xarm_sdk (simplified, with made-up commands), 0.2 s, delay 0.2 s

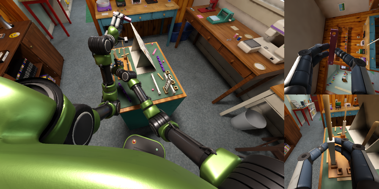R 611 391 171, 82 49 -31, 52 -86 1, 11, tips 0 -15 145, 12 14 146, -12 14 147. L 664 316 466, 94 -7 33, 34 18 -92, 12, tips 0 16 145, 12 -13 146, -12 -13 146. Base. Camera 97 22 735, 47 14 -87, 30 -96 0
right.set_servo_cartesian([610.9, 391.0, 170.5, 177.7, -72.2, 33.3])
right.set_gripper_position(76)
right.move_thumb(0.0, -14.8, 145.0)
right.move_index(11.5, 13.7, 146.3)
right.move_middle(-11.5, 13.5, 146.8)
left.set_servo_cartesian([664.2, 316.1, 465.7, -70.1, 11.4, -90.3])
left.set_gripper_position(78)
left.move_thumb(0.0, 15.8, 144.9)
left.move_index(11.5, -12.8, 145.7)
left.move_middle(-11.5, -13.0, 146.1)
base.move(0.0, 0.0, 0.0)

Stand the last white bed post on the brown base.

right.set_servo_cartesian([611.8, 389.7, 159.4, 178.0, -71.6, 32.4])
right.set_gripper_position(0)
right.move_thumb(0.0, -5.8, 141.6)
right.move_index(11.5, 6.8, 143.6)
right.move_middle(-11.5, 6.1, 144.1)
left.set_servo_cartesian([664.2, 315.9, 465.8, -70.1, 11.4, -90.3])
left.set_gripper_position(0)
left.move_thumb(0.0, 7.6, 141.7)
left.move_index(11.5, -6.6, 143.1)
left.move_middle(-11.5, -6.7, 143.9)
base.move(0.0, 0.2, 0.0)
